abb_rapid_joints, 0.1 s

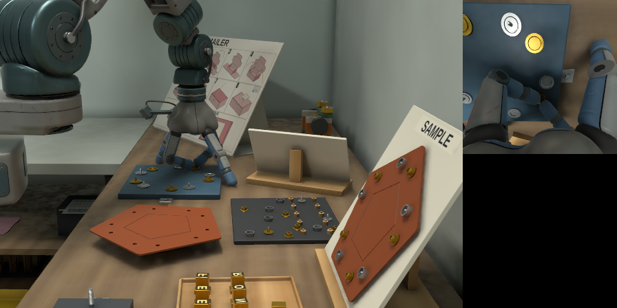R joints 31 -64 41 106 0 32 14, 525 123 3, 0 0 -100, 95 32 0, 6, tips 0 -12 127, 116 0 145, 0 13 128, -116 0 145. Torso joints 580. Base. Camera 81 -976 358, 42 87 -26, 90 -44 0
MoveAbsJ [31.5,-64.5,41.0,106.3,0.2,32.5,14.0], vmax, fine, tool0;
g_MoveTo 6.0;
Set_thumb [0.0,-12.4,127.2];
Set_index [115.7,0.0,144.5];
Set_middle [0.0,12.7,127.6];
Set_ring [-115.8,0.0,144.9];
Set_torso [579.7];
Set_base [0.0,0.0,0.0];

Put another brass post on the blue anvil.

g_MoveTo 4.6;
Set_thumb [0.0,-12.4,128.2];
Set_index [115.5,0.0,144.7];
Set_middle [0.0,11.5,126.5];
Set_ring [-115.5,0.0,145.1];
